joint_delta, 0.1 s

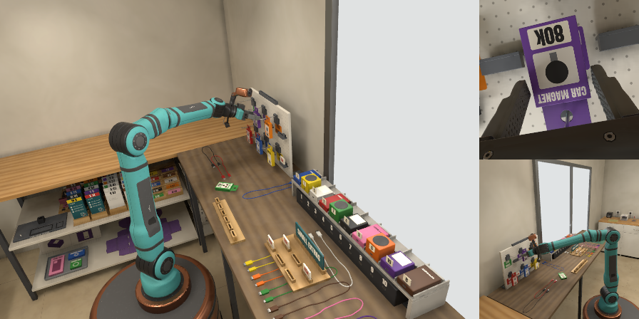R joints -36 0 103 -67 37 78, 743 336 1064, 91 -3 -41, 2 100 -1, 66. Camera 97 -1264 1759, 28 83 -48, 92 -37 -11

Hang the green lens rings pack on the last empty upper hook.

R495493503503506497500
